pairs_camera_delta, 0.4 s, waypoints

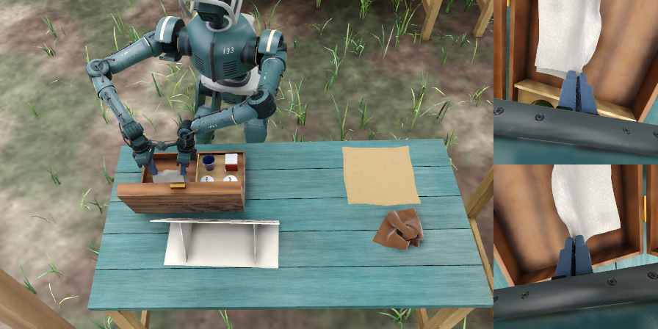R -371 28 1816, 25 73 64, -1 66 -75, 2. L -255 27 1810, -16 74 66, 2 -66 75, 4. Base. Camera 1558, -4 -58 -82

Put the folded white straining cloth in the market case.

R: position x=+2 y=-19 z=+60 rotation rx=-1.5 ry=+0.3 rz=-0.1 grip=-2 | L: position x=+2 y=-19 z=+60 rotation rx=-1.6 ry=+0.0 rz=+0.1 grip=+2 | base forward=+0 left=+0 turn_left=+0.0
